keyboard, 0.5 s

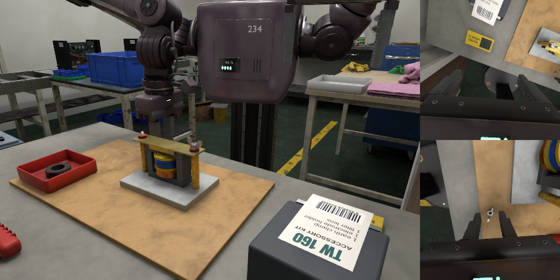R -112 246 609, 0 100 1, -50 1 -87, 34. L 179 37 430, 0 100 0, -94 0 34, 110. Base. Camera 288, 0 36 93, 100 1 0

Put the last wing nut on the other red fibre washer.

R> f2 e19
